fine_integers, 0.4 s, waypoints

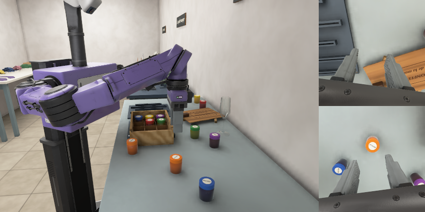R 546 -97 168, 0 0 -100, -51 86 0, 51. L 319 531 102, 0 -1 -100, 96 27 0, 51. Base. Camera 773 -690 434, -42 86 -30, 90 43 -1
54606,-9718,16771,8271,-30273,26,5065,31933,53073,10214,18914,24996,-103,5147,0,0,0

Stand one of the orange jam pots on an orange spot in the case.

54606,-9489,8316,8408,-30250,23,5065,40845,60008,8935,19045,24898,15,5147,-4,0,-11
